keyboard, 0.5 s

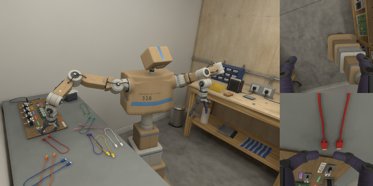R -584 776 1051, -29 94 16, -62 -6 -79, 26, tips 0 -22 130, 0 21 131. L 472 621 1174, 0 100 0, -92 0 -38, 126, tips 0 75 146, 0 -74 147. Base. Camera 814, 2 38 92, 100 -6 0

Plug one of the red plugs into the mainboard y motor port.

R> a1 f18 w6 k1 q2 j3 x1
